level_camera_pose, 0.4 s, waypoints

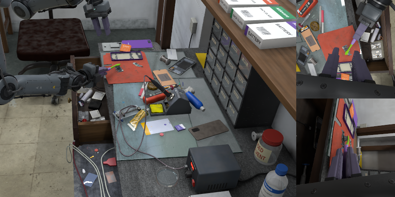R -140 860 1308, 50 27 82, 14 -96 23, 10. L -139 669 1310, 25 97 -7, -93 26 26, 30. Base. Camera 902, 4 61 79, 100 -7 0
R465715577550527582514404523010 L465667577525597493407526526030 B500500500

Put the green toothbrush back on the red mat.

R465716571550530582515404526000
